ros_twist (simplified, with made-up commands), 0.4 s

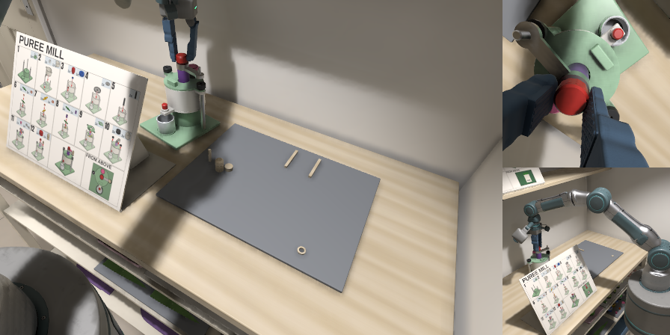R 681 262 213, 1 1 -100, -47 88 0, 28. Base. Camera 113 -322 546, 64 36 -68, 54 -84 6

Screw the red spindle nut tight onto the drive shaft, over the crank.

twist: {linear: {x: 0.023, y: -0.002, z: 0.000}, angular: {x: 0.00, y: 0.00, z: -1.69}}
gripper: {position: 0.018}
cmd_vel: {linear: {x: 0.000, y: 0.000}, angular: {z: 0.000}}
